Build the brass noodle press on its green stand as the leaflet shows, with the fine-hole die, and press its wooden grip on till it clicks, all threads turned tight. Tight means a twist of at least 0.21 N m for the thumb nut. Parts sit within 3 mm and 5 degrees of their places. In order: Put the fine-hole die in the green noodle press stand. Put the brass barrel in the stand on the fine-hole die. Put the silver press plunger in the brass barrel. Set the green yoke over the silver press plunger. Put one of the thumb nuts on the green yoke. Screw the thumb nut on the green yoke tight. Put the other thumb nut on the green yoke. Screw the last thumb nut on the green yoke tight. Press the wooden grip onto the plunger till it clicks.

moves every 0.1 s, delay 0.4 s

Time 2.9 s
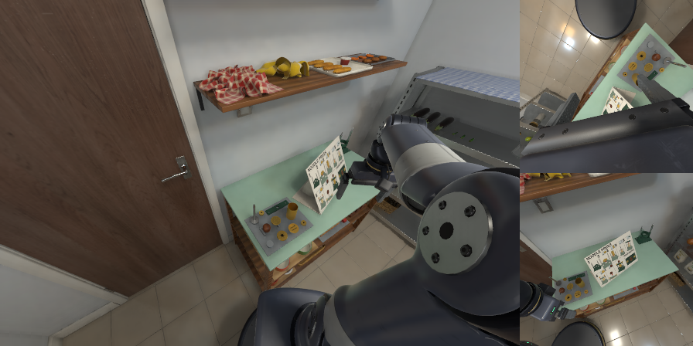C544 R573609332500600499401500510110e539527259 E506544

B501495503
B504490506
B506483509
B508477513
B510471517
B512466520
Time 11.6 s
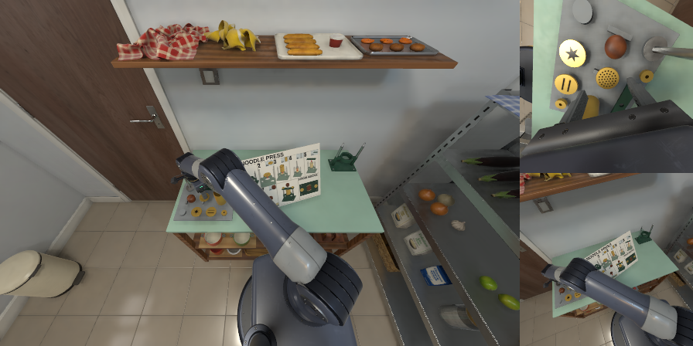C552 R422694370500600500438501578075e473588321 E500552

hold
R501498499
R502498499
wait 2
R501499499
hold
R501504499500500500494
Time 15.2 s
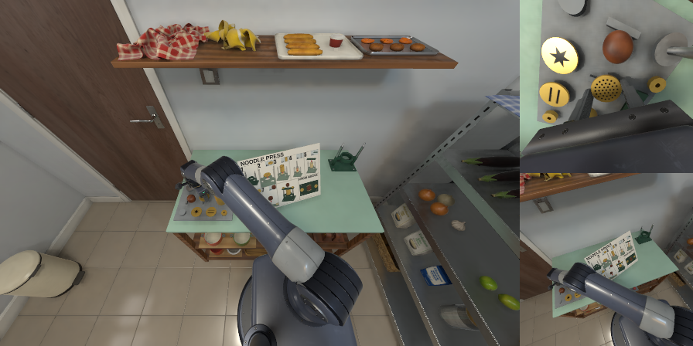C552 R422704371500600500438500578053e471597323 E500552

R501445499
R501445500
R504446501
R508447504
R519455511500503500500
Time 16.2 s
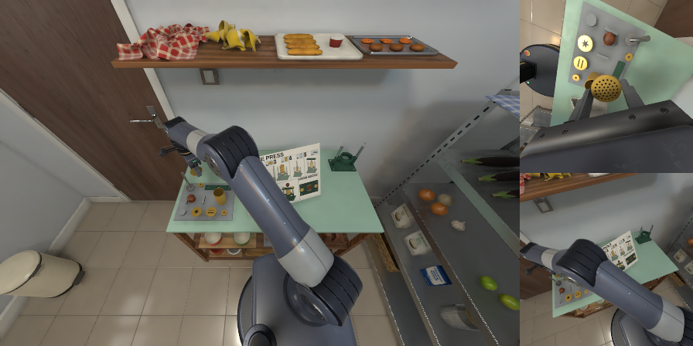C552 R428652374500600500440500580053e482567316 E500552

R546501528500510500500
R546501528500509500500
R546501528500509500500
R546501528501509500500
R545500528501509500500
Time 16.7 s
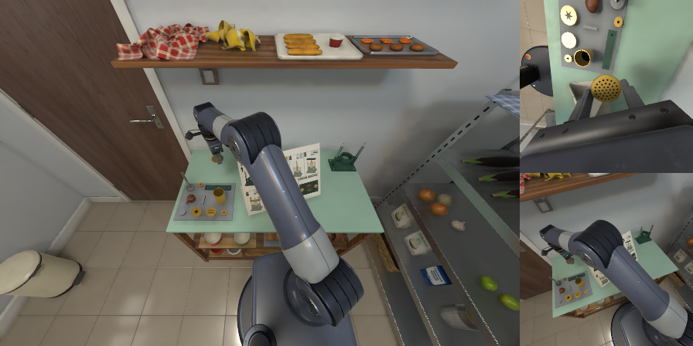C552 R451649389500600500456500590053e494562321 E500552

R545500528500509500500
R546501528500510499500
R547501528500510499500
R546500528501509500500
R546500528501509500500
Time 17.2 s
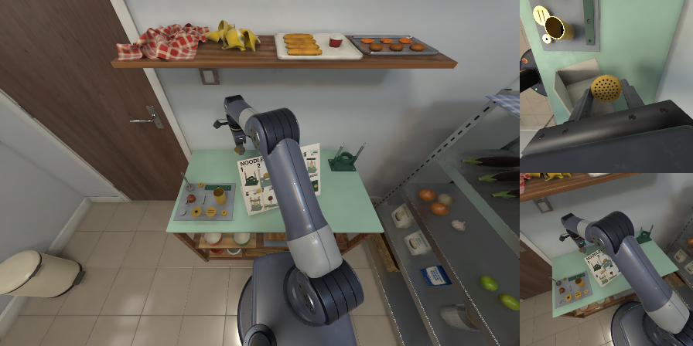C552 R475650405499600500472500596053e505564329 E500552

R545501527500509500500
R545502527500509500500
R538507523500508500500
R529512517501507500500
R516514509
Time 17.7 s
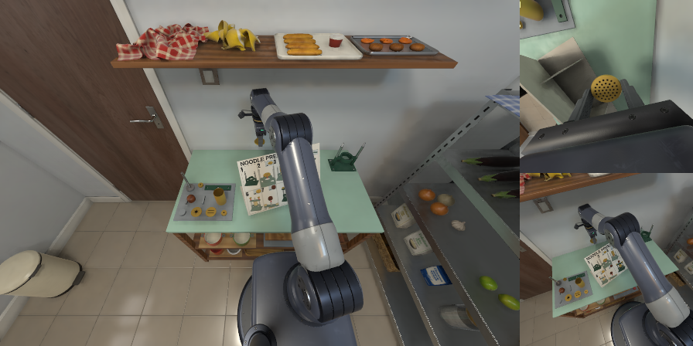C552 R500650420500600500490500599053e516572338 E500552

R507512504
R502509500
R501506499
R500502499500500500500
hold
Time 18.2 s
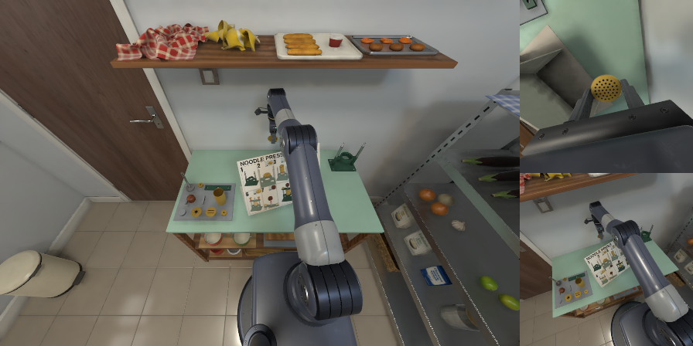C552 R515656430500600500501500600053e525586346 E500552

hold
hold
B500497500
B501489500
R502499499 B501478500
B501468500
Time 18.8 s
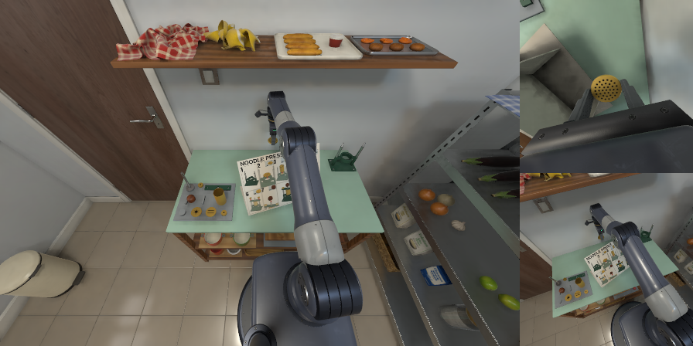C552 R515659430500600500501500600053e525588347 E500552

B501458500
B502450500
B502443500
B502439500
B502435500
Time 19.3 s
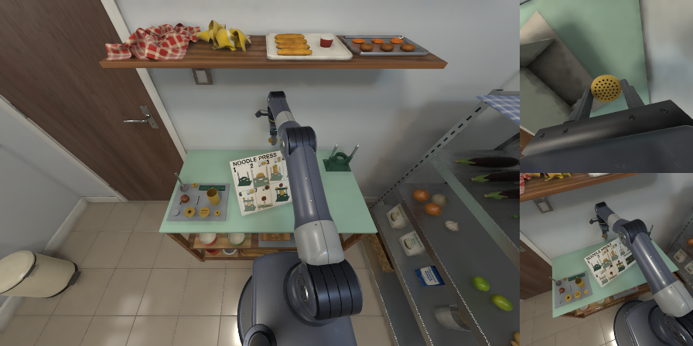C552 R516659430500600500501500600053e523588347 E500552

B502433500
B502434500
B502437500
B502442500
B502448500
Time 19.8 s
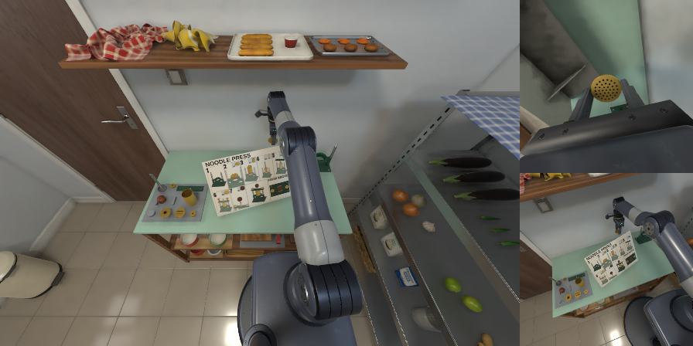C552 R516659430500600500501500600053e522588346 E500552

B502456500
B501466500
B500477500
B500488500
hold
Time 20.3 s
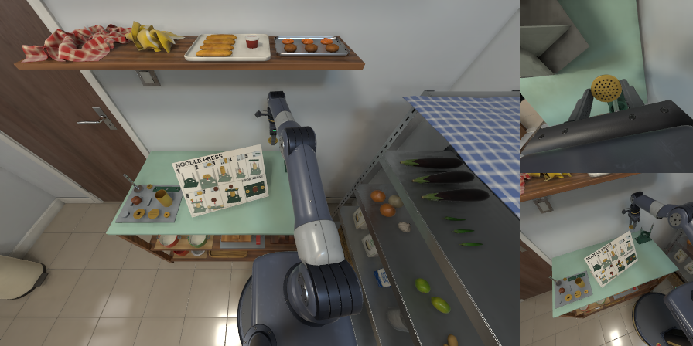C552 R515659430500600500501500600053e522588346 E500552

hold
hold
hold
R503498499
R511495499
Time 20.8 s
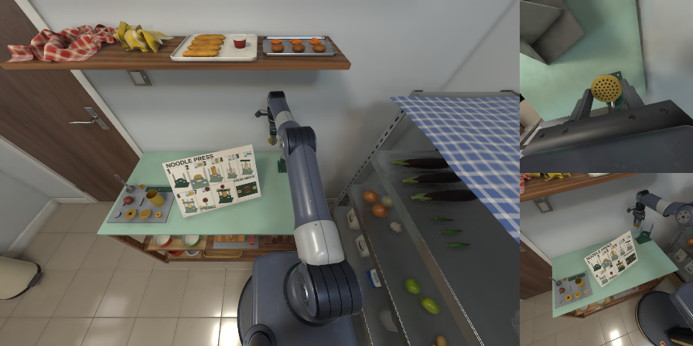C552 R515659430500600500501500600053e525588347 E500552

R522490499
R535485499
R544483499
R549488499
R550498499
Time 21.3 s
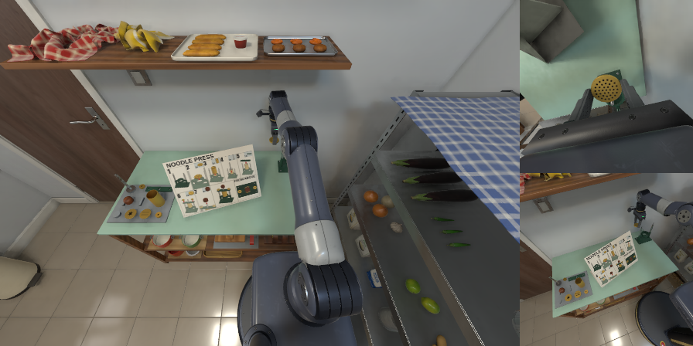C552 R519658430500600500501500600053e526587346 E500552

R538519499
R524538500
R511548499
R504549499
R500544499
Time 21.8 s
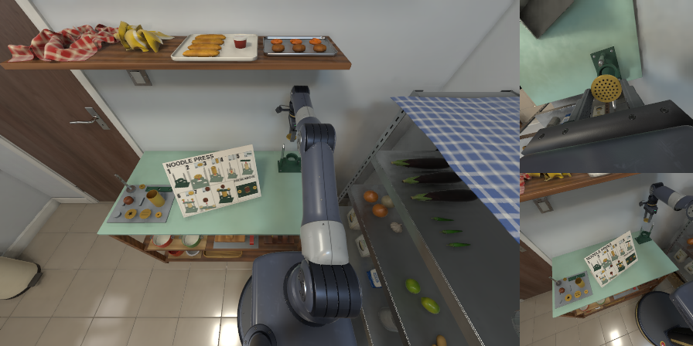C552 R542654430499600500501500600053e537585346 E500552

R499537499
R500525500
R500517499
R500510499
R500506499
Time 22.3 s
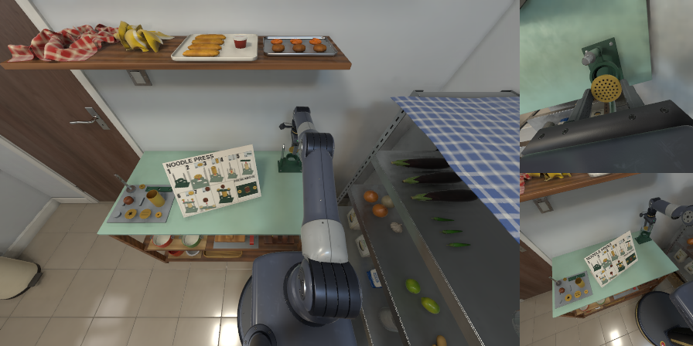C552 R546679430500600500501500600053e541595349 E500552

hold
hold
hold
hold
hold
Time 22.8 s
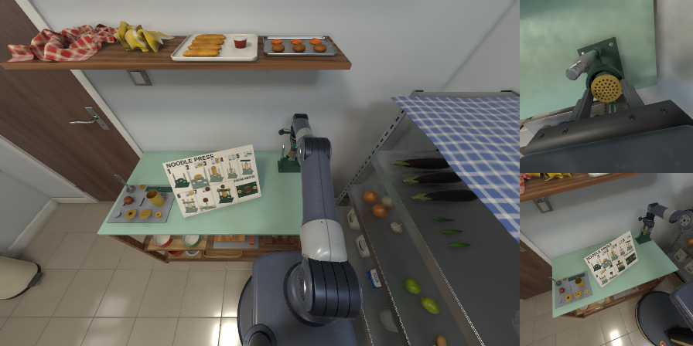C552 R546686430500600500501500600053e541601350 E500552

R500499498
hold
R499499499
hold
R500499499
hold
R501501499
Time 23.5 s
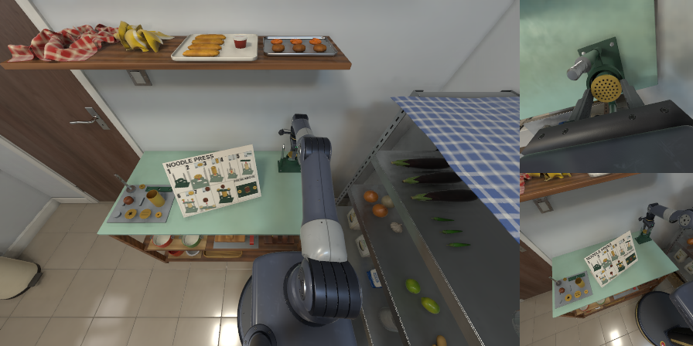C552 R546686430500600500501500600053e541600350 E500552

R501502498
R500503498
R500503498
R500504498
R500503497
R500503498
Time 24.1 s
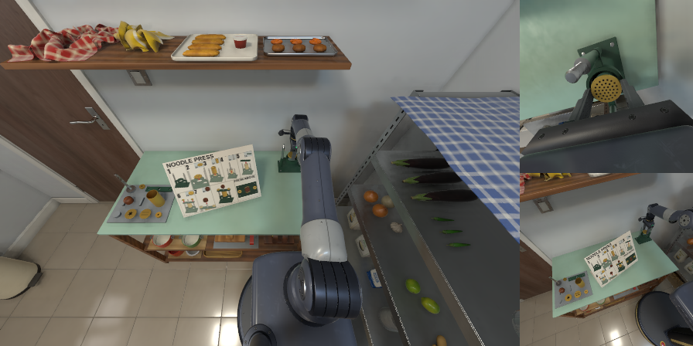C552 R546687430500600500501500600053e541601350 E500552

R501503499
R501505499
R500504499
R500504499
R500499499
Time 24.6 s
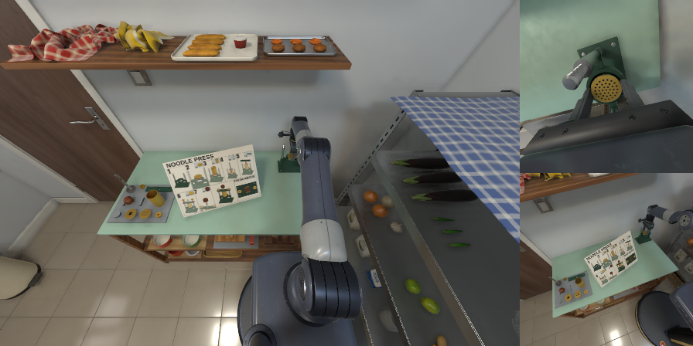C552 R546690429500600500501500600053e541601350 E500552

hold
hold
hold
hold
hold
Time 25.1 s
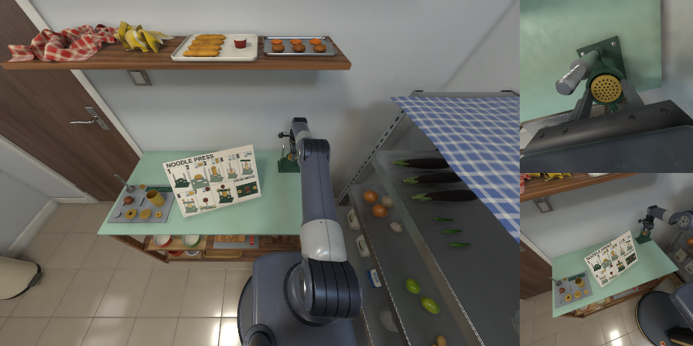C552 R546691429500600500501500600053e541602350 E500552

R500499499500500500511
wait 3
R500494499
R500484497
R500480488501500500505
R500486472
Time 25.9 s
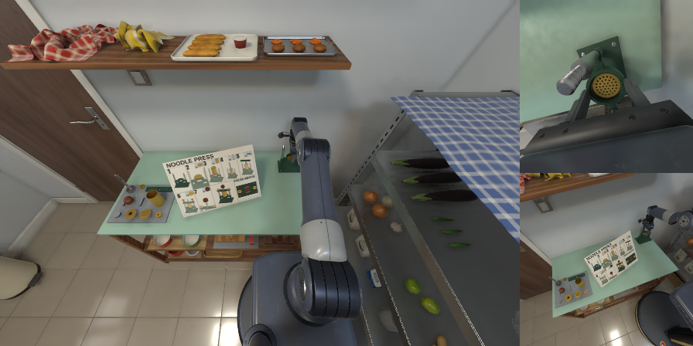C552 R546691429500600500501500600064e541602350 E500552

R498493459
R489494454
R478493455499500500500
R468491460
R461488464
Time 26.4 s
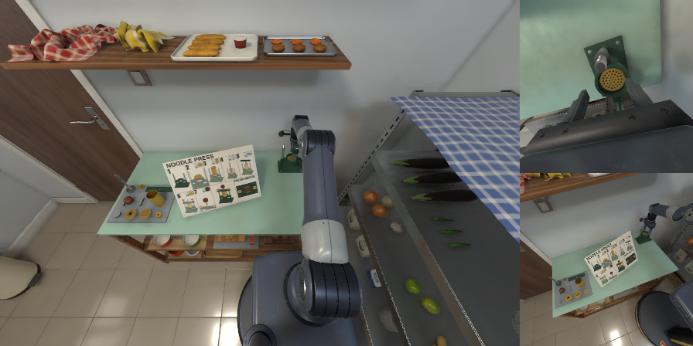C552 R546685424500600501501499600069e541589347 E500552

R459487467
R458487467
R458488467
R459488467
R460488468
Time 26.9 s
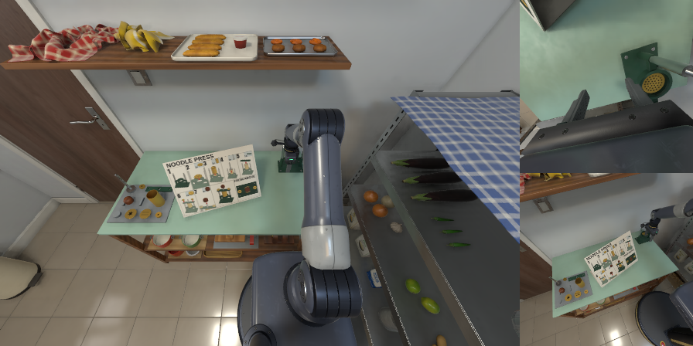C552 R533681402500600501501499600069e533567337 E500552

R459487467
R459487467
R459487467
R459487467
R460488468
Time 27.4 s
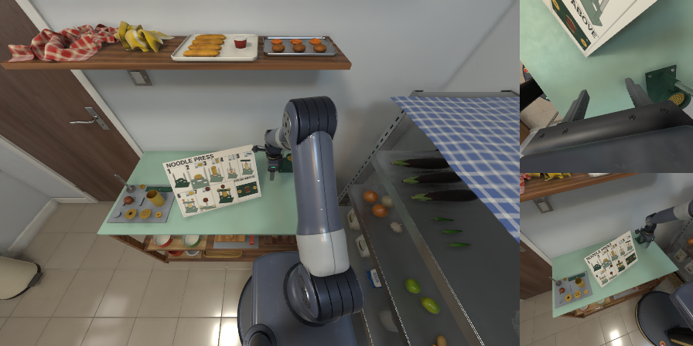C552 R510674385500600500501500600069e521555327 E500552

R466490473
R472491478
R481493484
R488496489
R493497493
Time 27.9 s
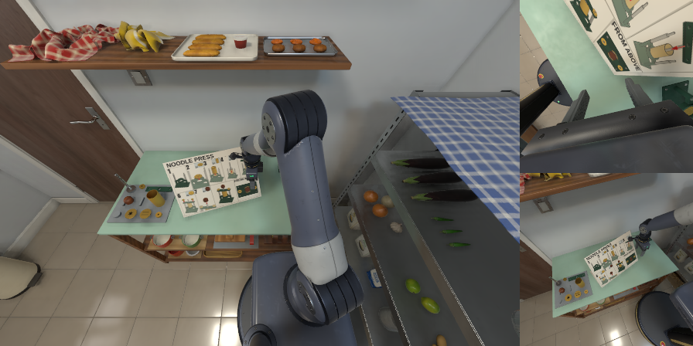C552 R487668368500600501501499600069e511547315 E500552

R496497495
R498498497
hold
R501500500
hold
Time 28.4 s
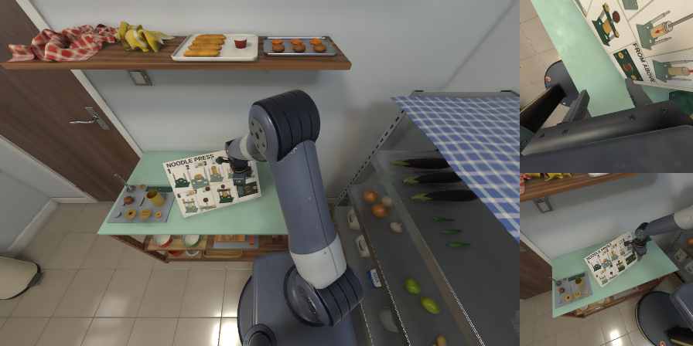C552 R477665360500600500501500600069e506544310 E500552

hold
hold
hold
R502499500
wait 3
B500504500
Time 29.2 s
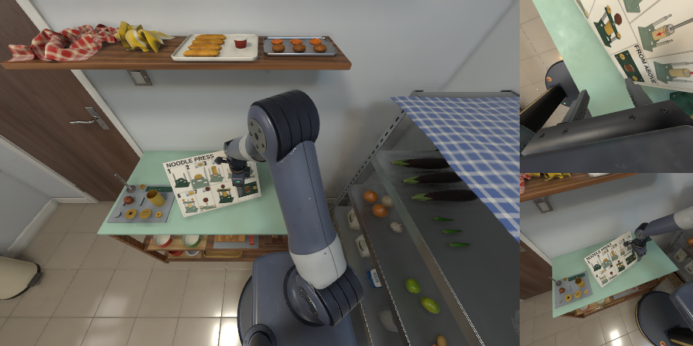C552 R476665360500600500501500600069e506544309 E500552

B500516500
B501531501
B502544501
B502553501
B501558501
B501557501
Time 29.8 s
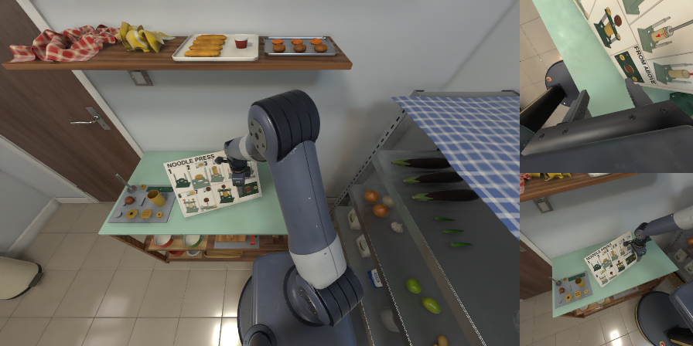C552 R476664360500600500501500600069e505544309 E500552

B502551501
B502543501
B501530501
B500515501
hold
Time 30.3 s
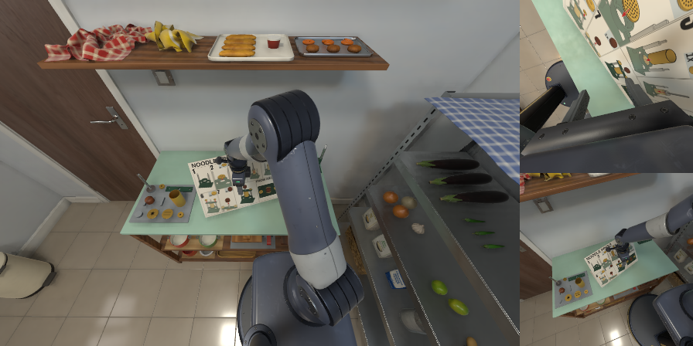C552 R477665360500600500501500600069e507544309 E500552

hold
R500500499
hold
hold
hold
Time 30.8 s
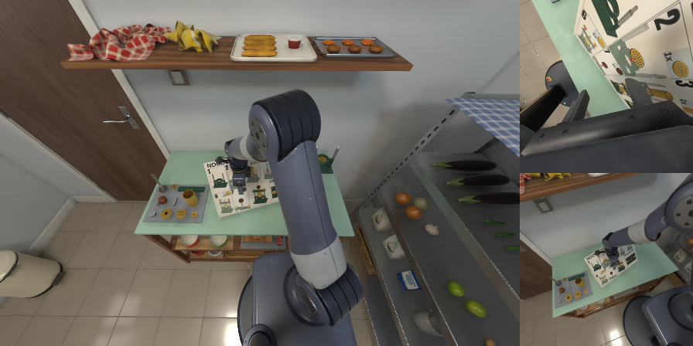C552 R477664360500600500501500600069e507544309 E500552

R500488499
R495478500
R479478501
R462484501
R453487501
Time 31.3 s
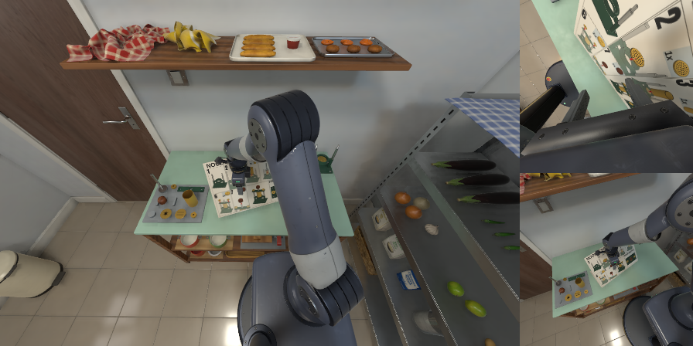C552 R477665360500600500501500600069e506544309 E500552

R451488502
R450488503
R450488502
R450488502
R450488502
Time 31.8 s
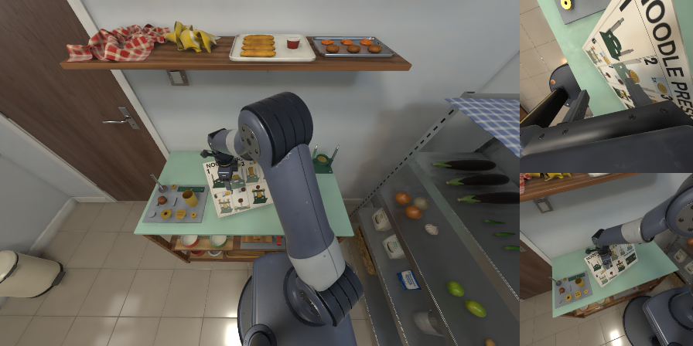C552 R462655361500600500501500600069e502544306 E500552

R449488502
R450490502
R452498502
R455510502
R466527501
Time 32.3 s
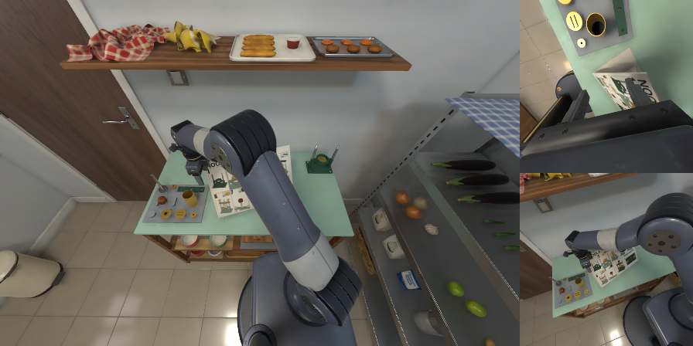C552 R434649363501600500501500600069e488554308 E500552

R479542500
R491550500
R499549500500500501500
R501543500
R501536500
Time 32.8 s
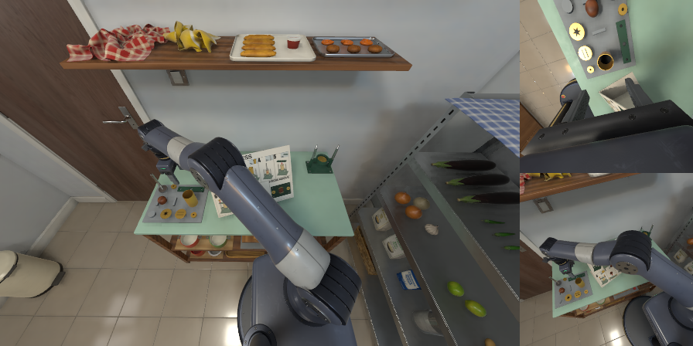C552 R410652364501600500501500600069e473573311 E500552

R501526499
R501516499
R501509499
R501506500
R501502500
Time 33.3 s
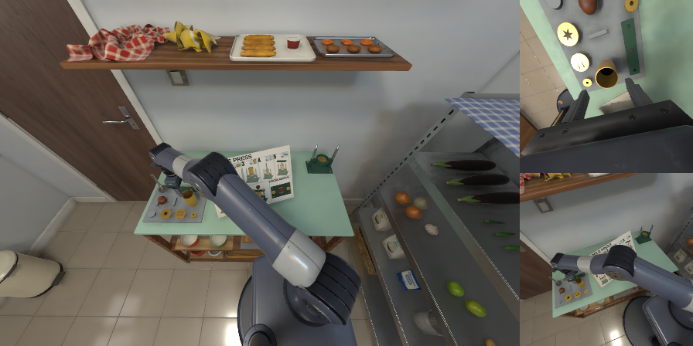C552 R407677364500600500501500600069e468586315 E500552

hold
hold
R501507500
R501515500
R502521500
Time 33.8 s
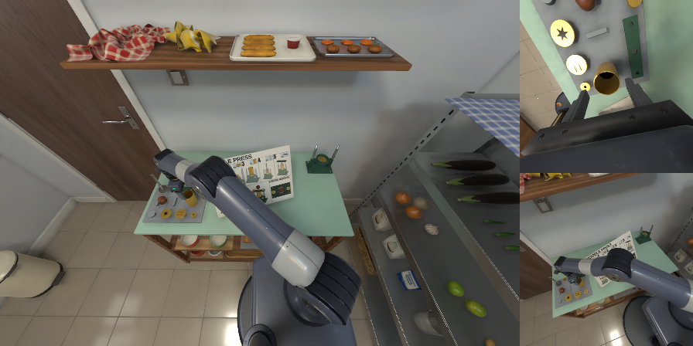C552 R407683364500600500501500600069e467589315 E500552

R501521500
R501517500
R501511499
R501506499
hold
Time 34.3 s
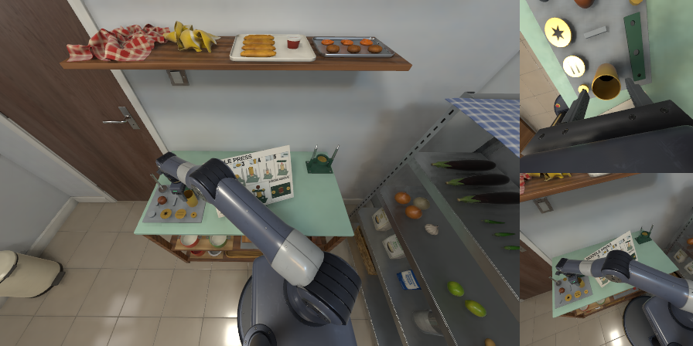C552 R407689364500600500501500600069e467593316 E500552

hold
R501498499500500500460
R501498499500500500460
R501499499500500500460
R501499499500500500460
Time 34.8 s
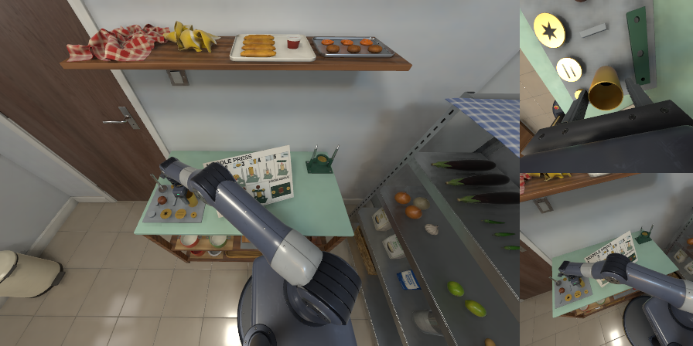C552 R407695365500600500501500600069e466597317 E500552

R501499499500500500490
R501499499500500500490
R501499499500500500490
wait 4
R501487499
R501473499
R501457500
R501448500
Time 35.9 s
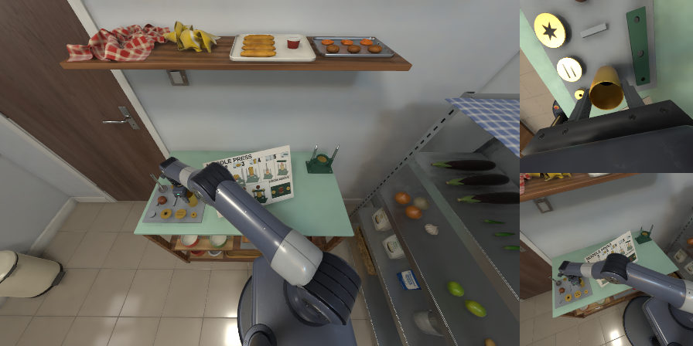C552 R407695364500600500501500600054e466597317 E500552

R501442500
R501443499
R501443499
R502444499
R506444499
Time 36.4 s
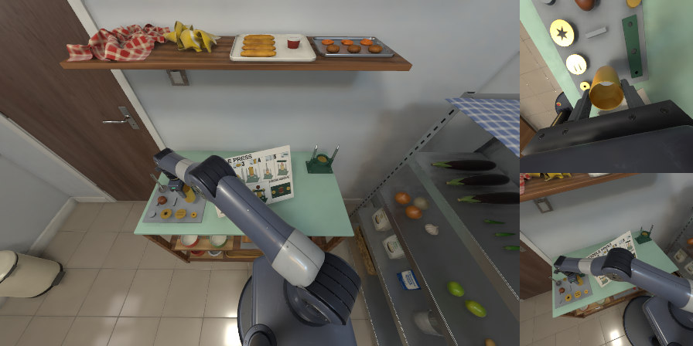C552 R407679365500600500501500600054e468587315 E500552

R513447498
R528459497
R542474497
R551489497
R555500496
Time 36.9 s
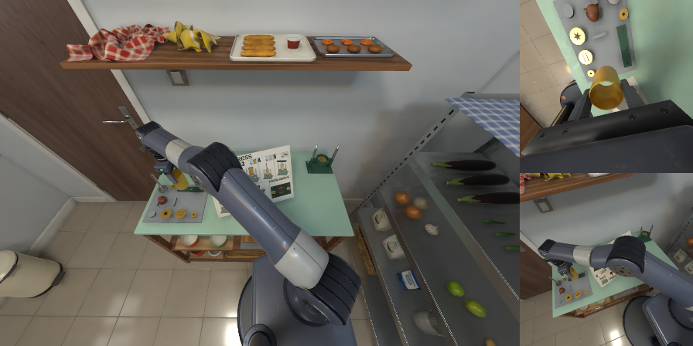C552 R408649364500600500501500600054e473574312 E500552

R556506495500500500500
R555507496
R555507496
R555507496
R555506496
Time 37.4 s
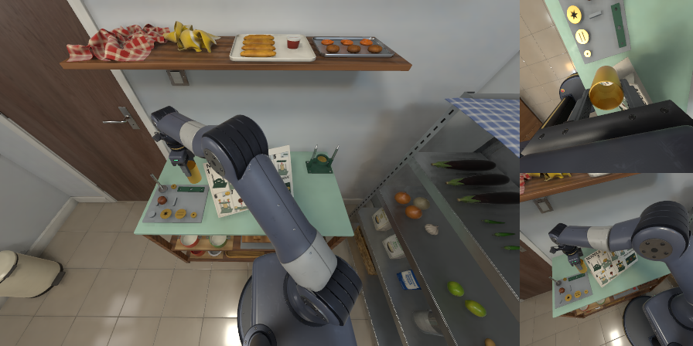C552 R430638363500600500501500600054e488553307 E500552

R555507496
R553511496
R550516497
R539523497
R525528498
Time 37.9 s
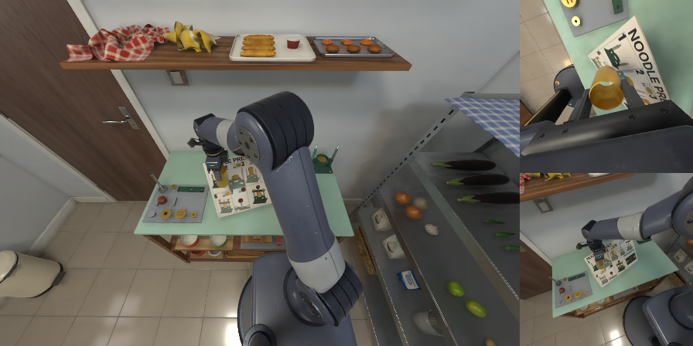C552 R459643361499600500501500600054e504541302 E500552

R512524499
R505518499
R501510499
R501505499500501500500
R501501499
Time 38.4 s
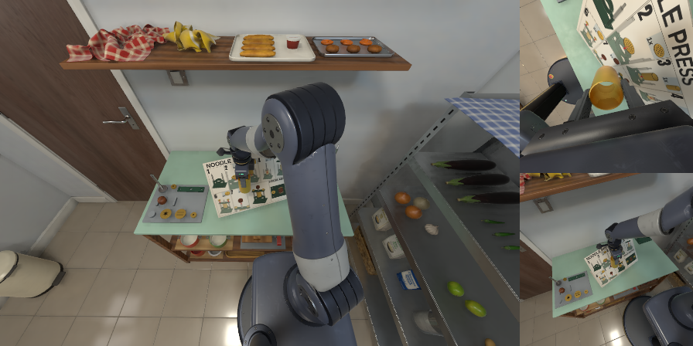C552 R481654360499600500501500600054e511539304 E500552

hold
hold
B500499500
B500491500
B500477500
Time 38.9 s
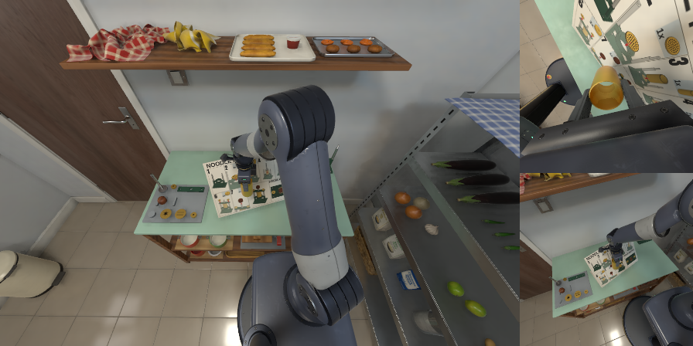C552 R483661360500600500502500600054e510541307 E500552

R503498499 B500462501
B500451501
B501447500
B501450500
B500458501
